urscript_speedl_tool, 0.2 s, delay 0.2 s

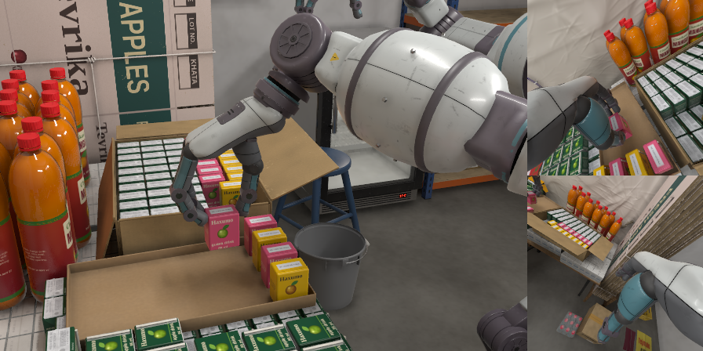R 170 195 1429, 0 100 0, -96 0 -26, 119, tips 21 -14 152, 30 130 154, 6 130 155. L -65 367 705, -4 100 -1, 95 4 30, 42, tips 22 -23 153, 33 -86 154, 9 -86 154. Base. Camera 622, 0 41 91, 100 0 0

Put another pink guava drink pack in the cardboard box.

speedl(in_tool([0.000, 0.000, 0.000, 0.00, 0.00, 0.00]), a=5) # right
rq_move(0) # right
set_thumb([0.000, 0.000, 0.000]) # right
set_index([0.000, 0.000, 0.000]) # right
set_middle([0.000, 0.000, 0.000]) # right
speedl(in_tool([0.190, 0.025, -0.029, 0.24, 0.02, 0.02]), a=5) # left
rq_move(196) # left
set_thumb([0.000, 0.000, 0.000]) # left
set_index([0.000, 0.000, 0.000]) # left
set_middle([0.000, 0.000, 0.000]) # left
set_base([0.000, 0.000, 0.00])
